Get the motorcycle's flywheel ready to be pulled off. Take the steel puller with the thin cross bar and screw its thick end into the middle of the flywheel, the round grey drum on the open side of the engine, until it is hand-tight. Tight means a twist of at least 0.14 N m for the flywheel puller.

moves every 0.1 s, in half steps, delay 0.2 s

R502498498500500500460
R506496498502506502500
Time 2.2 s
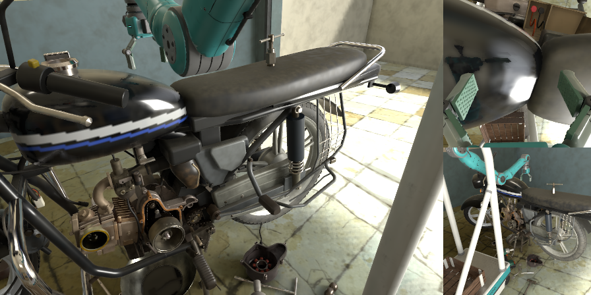C529 R441540451500600500572500569096

R514496499504518506500
R526494498509534509500
R538488497511548515500
R548480497513560519500
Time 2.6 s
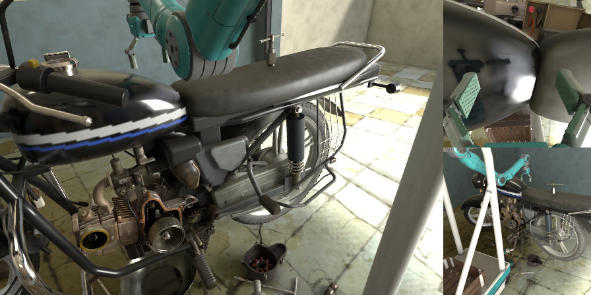C529 R444540451496600504581501558077

R554472498514568523500
R554474498514570525500
R556482496512570527500
R556490496510568529500
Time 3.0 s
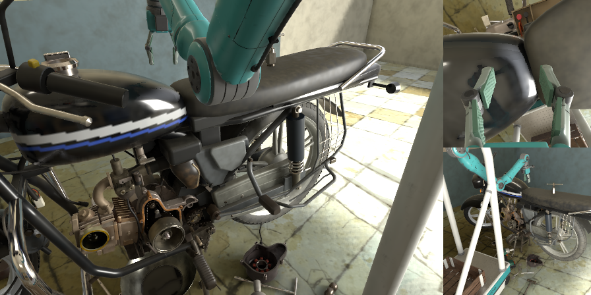C529 R455535451485597519598513512056

R556492496510568531500
R558494498508568533500
R558496498509566537500
R558496496507564540500
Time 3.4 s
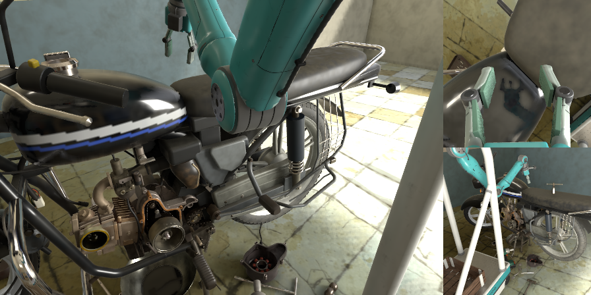C529 R467533450477590537586537464056

R558498496507564542500
R560500498507562544500
R560500498507560546500
R562500500507560548500
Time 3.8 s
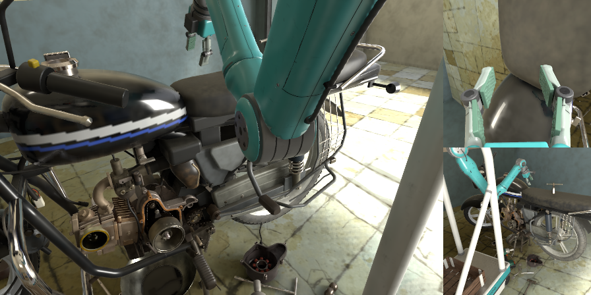C529 R480533450472579554544561434056

R564502501507558548500
R564502501508556552500
R564502501508554554500
R568504503508552556500
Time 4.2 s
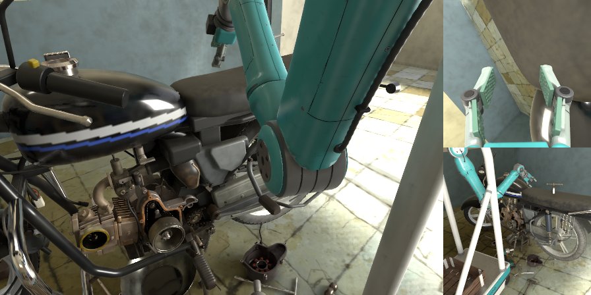C529 R494534450473565571486570430056

R571504507510550555500
R573504509512548557500
R573504511512546561500
R577506517514544561500
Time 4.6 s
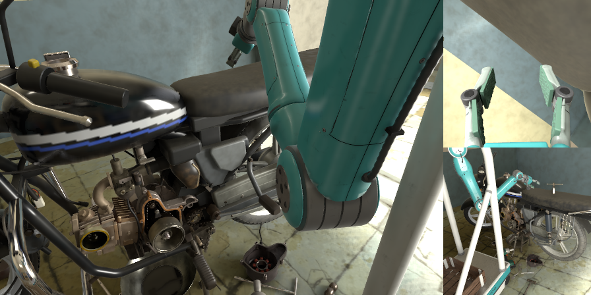C529 R510535452478549584434556450056

R584504522514542561500
R586502526514536559500
R584502532516530551500
R568502529513522537500
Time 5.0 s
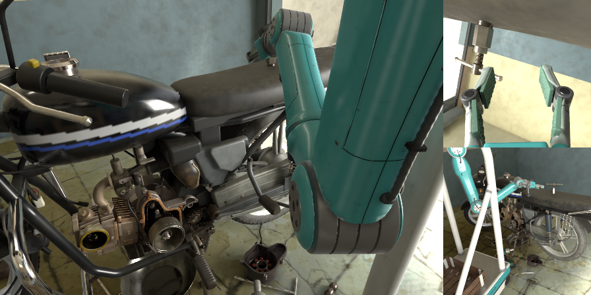C529 R528536457487531594404521480056

R546500521508512522500
R525498512503506510500
hold
R502498500
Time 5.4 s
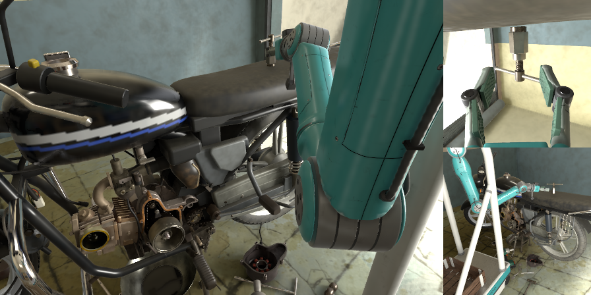C529 R539537462492523597400502491056

hold
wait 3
R500494498
hold
hold
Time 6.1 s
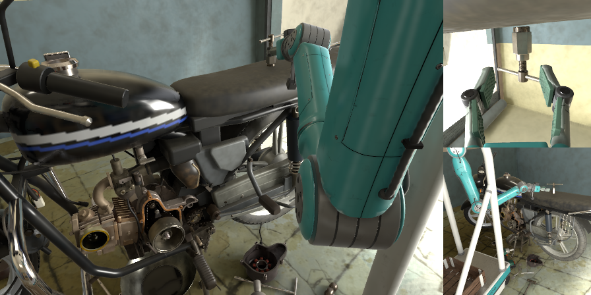C529 R539537462492523597400502492056

R500498500
R495502510498500498500
R492506525
R489510539496498498500
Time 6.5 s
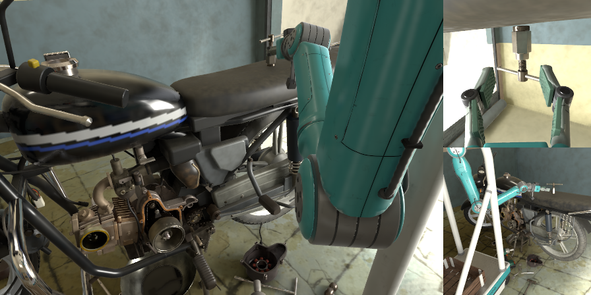C529 R539537463493524597400503492056

R487512547
R490514551498500500500
R493514549
R497510538
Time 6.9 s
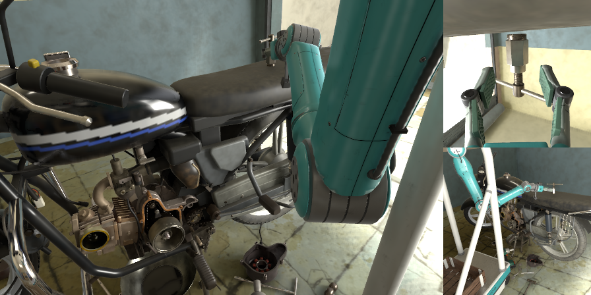C529 R536540473492526596400503491056

R498508528
R499506520
R499502516
R499500508
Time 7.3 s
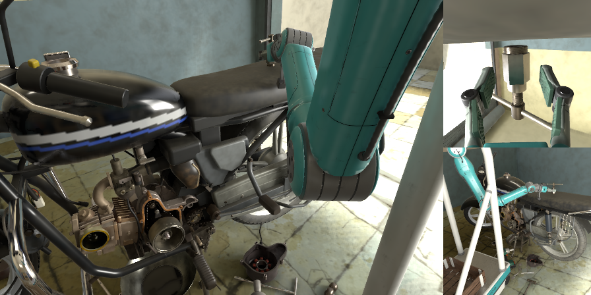C529 R535543481492526596400503491056

R500498502
hold
hold
hold
hold
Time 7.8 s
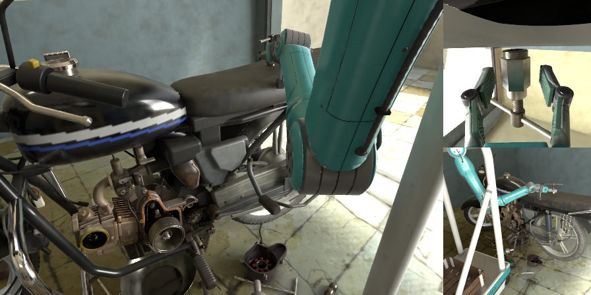C529 R535543482492526596400503491056

R502496498500500500460
R502496498500500500460
R500496498500500500460
R500498498
hold
R500498498500500500460
R500496498500500500469
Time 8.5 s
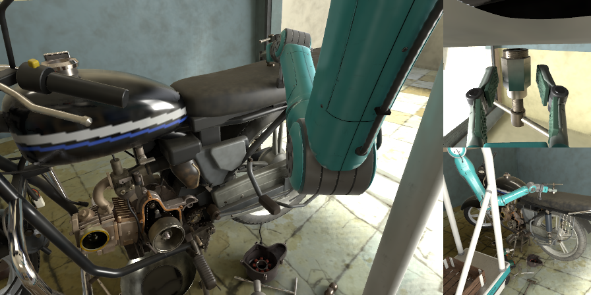C529 R535543482492526596400503491031

hold
hold
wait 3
R502482496
R505464492500498498500
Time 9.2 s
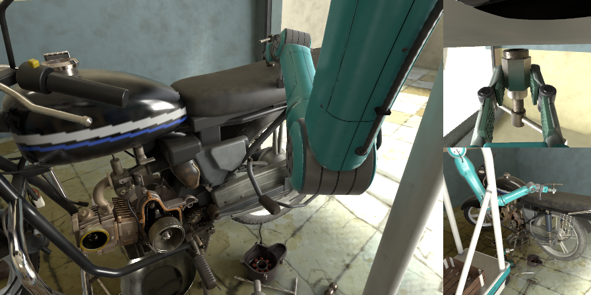C529 R535543482492526596400503491029

R511446479499496492500
R515440463497492482500
R523456432494484466500
R533474405492476450500
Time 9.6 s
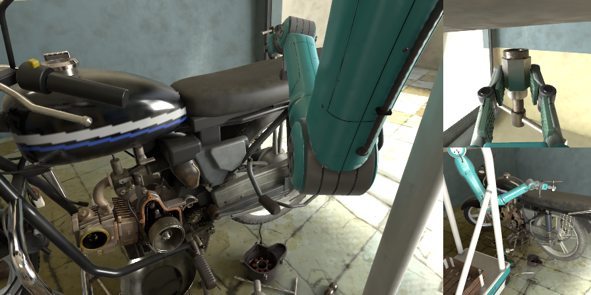C529 R537534478491529595401510488029

R538486391490472443500
R538492389490468439500
R533500393492466438500
R523510400492464440500
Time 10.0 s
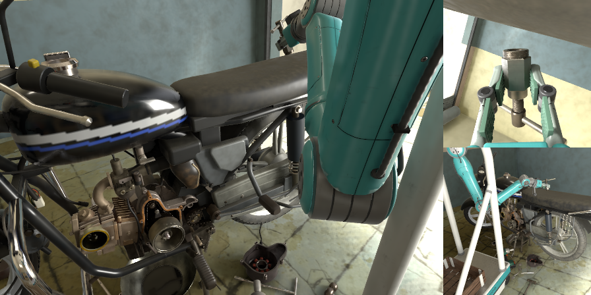C529 R545530455486540590418547466029

R512522409492462442500
R500532418492460444500
R489544425492458444500
R479556431494458444500
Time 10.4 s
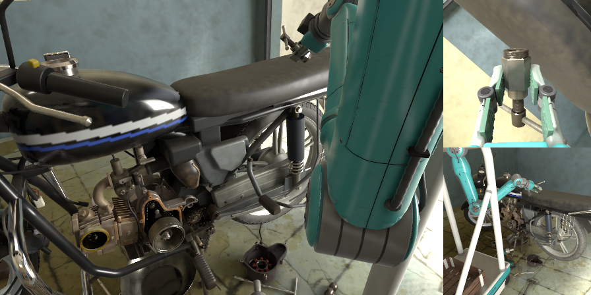C529 R547535435482553583459572445029

R466570438494456446500
R456580445494454448500
R452584449496452450500
R452584451497452452500
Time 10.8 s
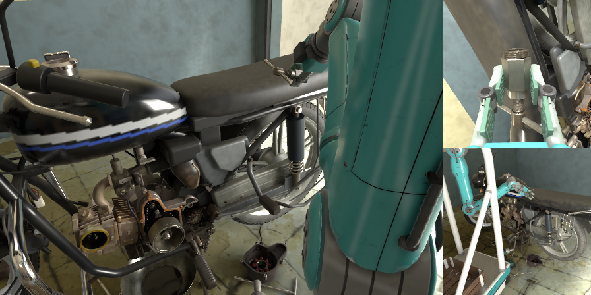C529 R540550422480564574511576436029

R451584453497452452500
R449584454497450454500
R451584453497448456500
R453582453497446456500
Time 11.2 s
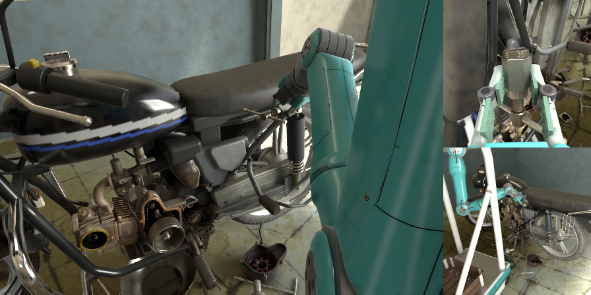C529 R529570412480574564560561448029

R451582453497446458500
R450582451495446458500
R453582453495444460500
R453582453495444462500
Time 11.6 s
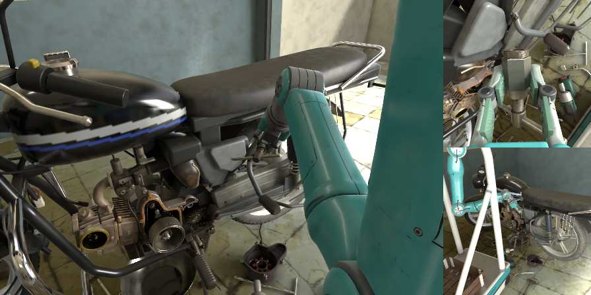C529 R517589402482582554592534479029

R451584453497444464500
R449588454496444466500
R449592458496450470500
R449596463496456474500
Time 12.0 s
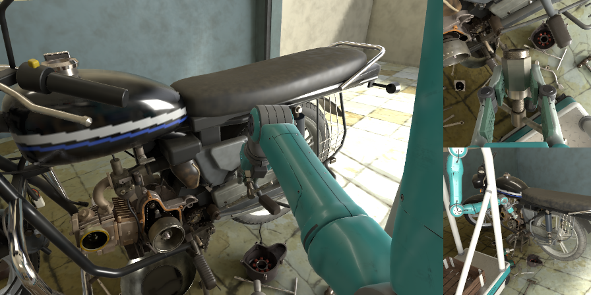C529 R506610392485589544598506521029

R450598467497464480500
R452596473497474486500
R459586481497484492500
R467572486498492496500
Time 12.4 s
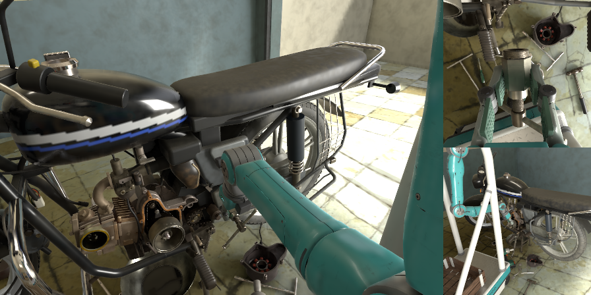C529 R495632385489592538588490547029

R477550490500496500500
R485528493
R494512496
hold
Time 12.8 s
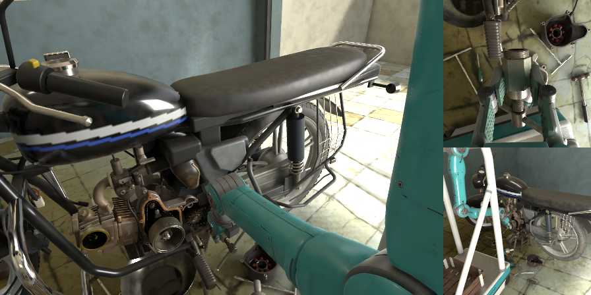C529 R489645382489592537585489552029

hold
R500494500
hold
hold
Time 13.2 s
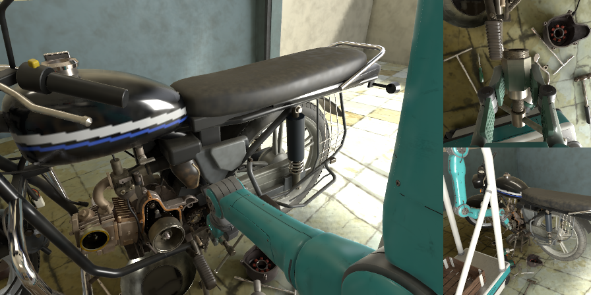C529 R489646382489592537585489551029

hold
R502496500
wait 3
R490502497500502496500
R475510494500502494500
R459518493501502490500
R451526489501502486500
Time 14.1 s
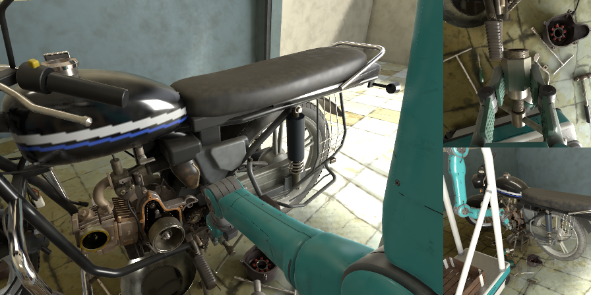C529 R487647382491592537585488550029

R445526488503502486500
R443526486503502486500
R441528486501502486500
R441528488501502486500
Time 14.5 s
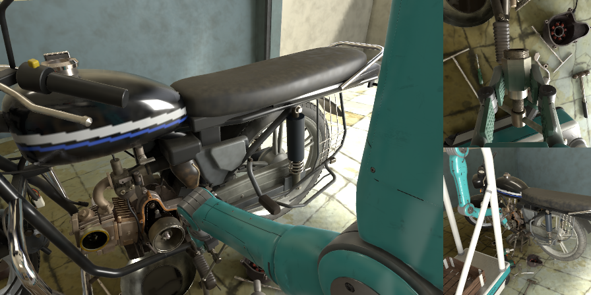C529 R476653380502592540585478549029

R443528488501502484500
R443526492501502484500
R450520508503502486500
R459514521505502486500
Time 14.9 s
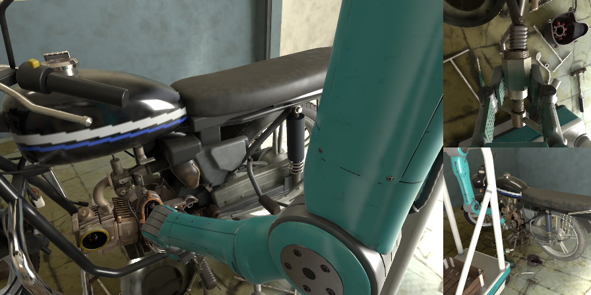C529 R463660378514590541582466547029

R472506524505502488500
R483500521503500492500
R495498512
hold
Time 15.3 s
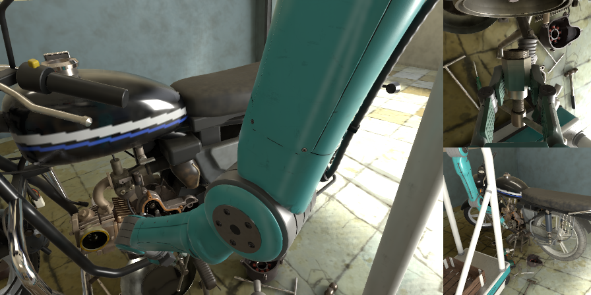C529 R455664382523587544579456544029

hold
R493494511502500498500
R487494521504498494500
R484494527504498494500
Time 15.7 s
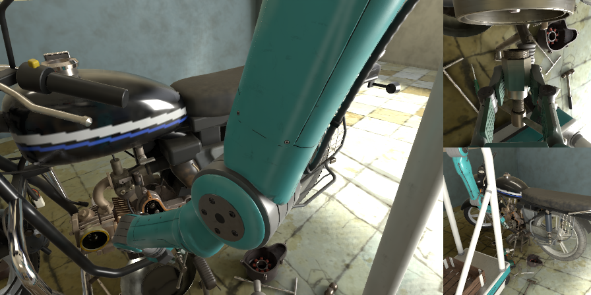C529 R454664383524586544578456544029

R486494525504500496500
R486494525
R487496521
R489496517
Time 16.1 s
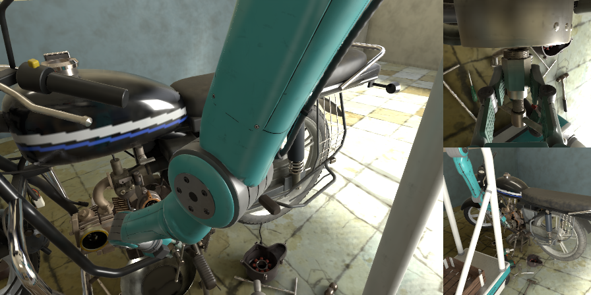C529 R451663389527584547576451543029

R491494515
R493494513
R497496508
R496496504
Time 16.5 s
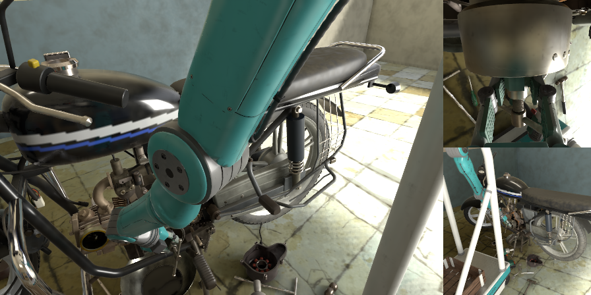C529 R448663393527584547576451543029

R496496504
R498496502498500504500
R500496500495500508500
R500496502489500519500
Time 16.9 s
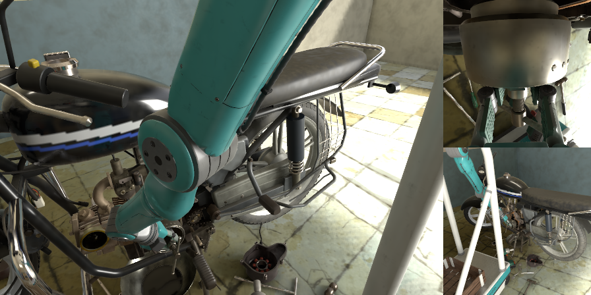C529 R448663394527584547576451543029

R500496500484500529500
R502498500479500540500
R502498500473500548500
R502498500472500552500
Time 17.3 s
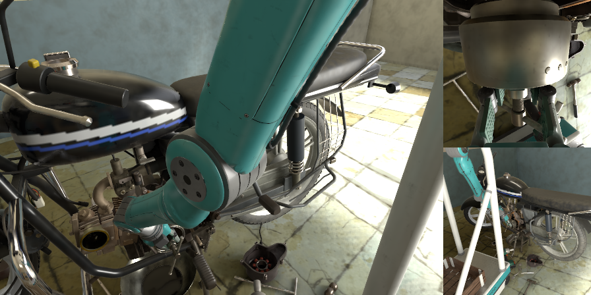C529 R448663394513592538582469548029

R502498500472502554500
R502498500470502554500
R500498500470502552500
R500498500473502548500
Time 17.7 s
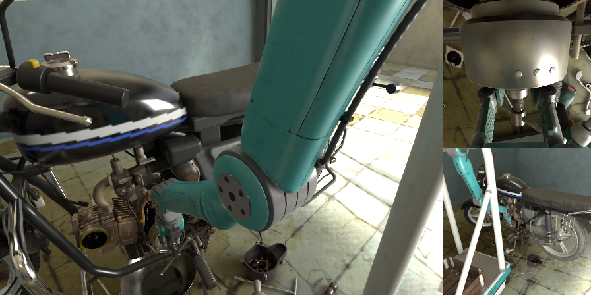C529 R448663395474595516585515550029

R500498500477502542500
R500496500482502531500
R498496500487502519500
R500496498493502511500
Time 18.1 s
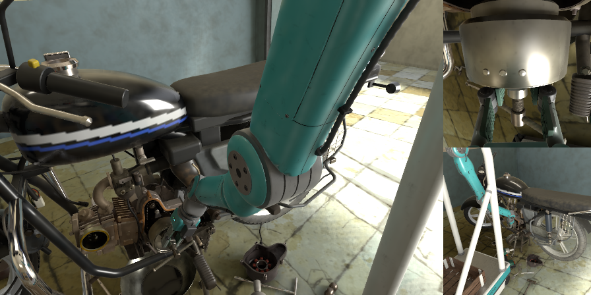C529 R448663395443582499574552543029

R502496494
hold
hold
R502496496500500500512
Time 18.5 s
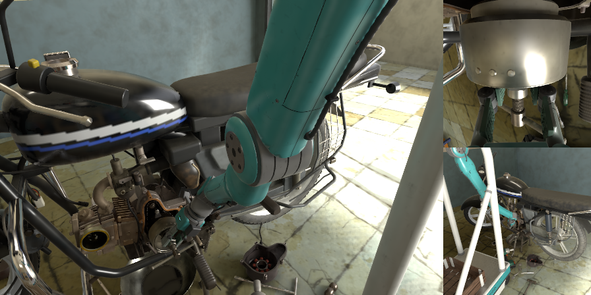C529 R448663395437578496570558541029

R500498498
R500498498502500494500
R500498498505500488500
R498498498514498469500
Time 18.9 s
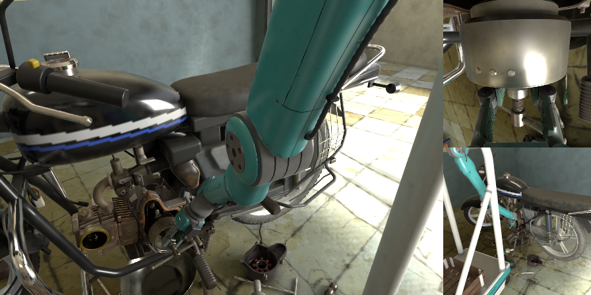C529 R448663395439579496571557541029

R498498498523498450500
R498498500528500444500
R498498502530500444500
R498498502532500444500
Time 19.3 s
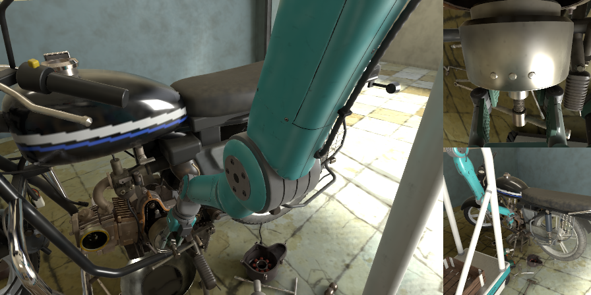C529 R448664395467594509584525548041

R500498500532500440500
R500496500534500439500
R500496500529500450500
R500496498520500465500
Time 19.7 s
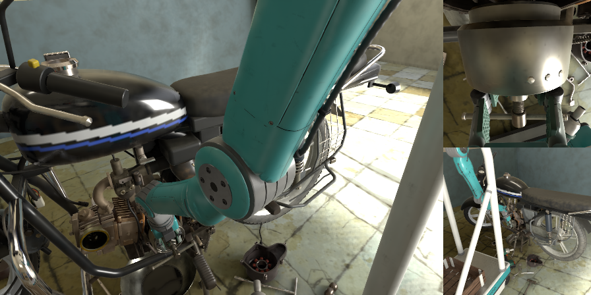C529 R448664395510594532584475548041

R500494500511500481500
hold
hold
hold
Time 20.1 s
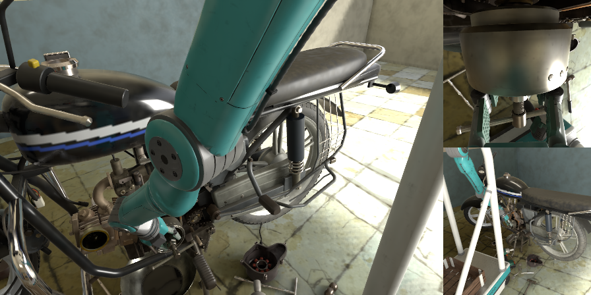C529 R447663395525588541578457545041

R502498498498502500460
R502498498
R500496500500500502500
R502498500498500504500
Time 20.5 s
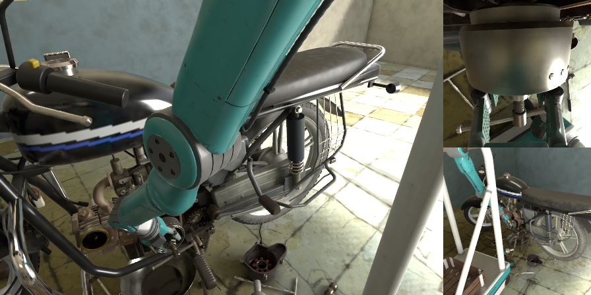C529 R447663395525588540579457545041

R502498500497500508500
R500498500491500515500
R502500500480500533500
R502500500471500550500
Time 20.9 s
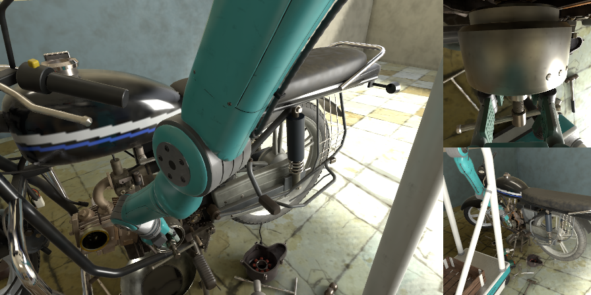C529 R448663395520591537581464546029

R502500500468500556500
R502500500468500558500
R502500498468502556500
R502500498468502556500
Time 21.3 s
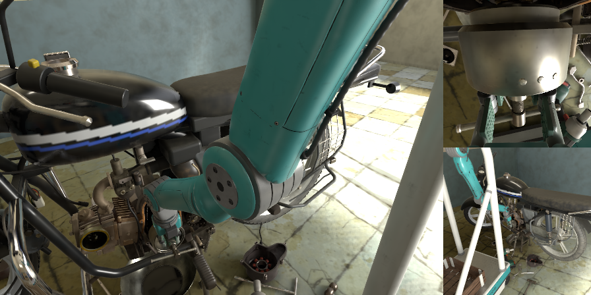C529 R448663395480597514586511550029

R500500498470502554500
R500498498477502542500
R500498498484502527500
R500498498491500515500
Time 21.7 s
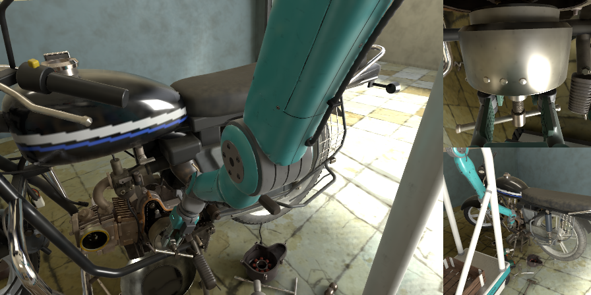C529 R448664395445583494574552543029

hold
hold
hold
R500498500500500500500
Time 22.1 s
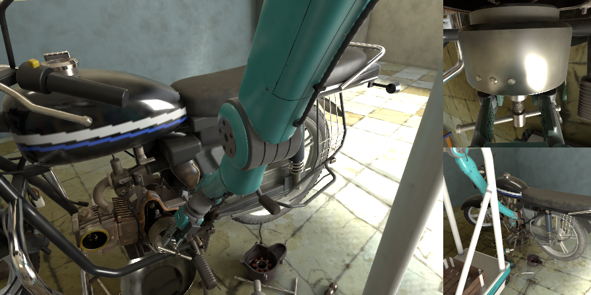C529 R448664395439579491570558541029

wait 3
R500496500500500500512
hold
R500498498502500496500
R500498498507500487500
R500498496516500471500
R500496498525500456500
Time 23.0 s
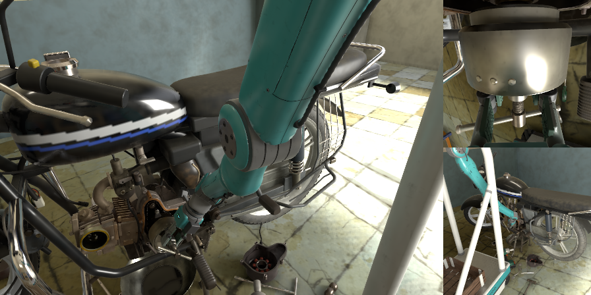C529 R448664395442581492572556542041

R500496498531500450500
R500498500532502448500
R500498500532502446500
R500498500534500441500
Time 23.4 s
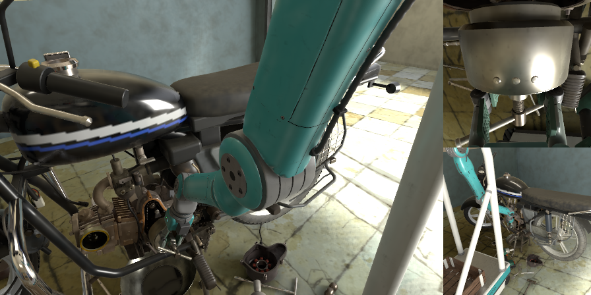C529 R448664395472595509585521549041

R498498500536500439500
R498496500530500448500
R500496500523500462500
R502496498513500479500
